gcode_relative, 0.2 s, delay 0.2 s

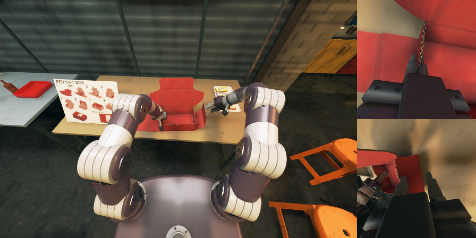R 565 -211 123, 28 55 -79, 0 -82 -57, 44. L 564 123 25, 48 1 -88, 1 -100 0, 6. Base. Head 0 51. Camera 17 -1 706, 62 0 -78, 0 -100 0

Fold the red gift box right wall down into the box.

T1 G91 G1 X1.3 Y29.1 Z-7.6 A-0.1 B-0.7 C-0.4 S87.5
T2 G91 G1 X0.1 Y0.3 Z-0.2 A0.0 B0.0 C0.0 S0.0
